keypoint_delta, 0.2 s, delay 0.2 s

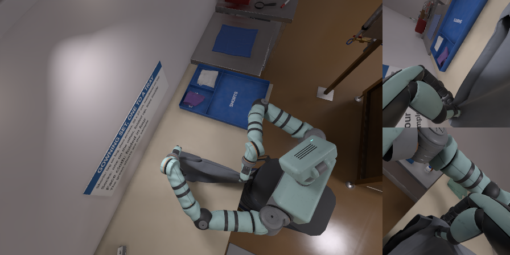R 172 989 124, -4 100 -8, -43 -9 -90, 0, tips 12 27 105, 18 40 105, 3 40 106. L -180 983 257, -28 96 9, -31 -1 -95, 0, tips 12 -16 104, 16 -26 98, 5 -29 100. Base. Camera 1213, -9 92 39, 100 10 0

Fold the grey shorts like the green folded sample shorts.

R498461495496499493495498494t507543474i496474482m502484490 L502460495490497501489497502t506460482i498511491m501504497 B500500500
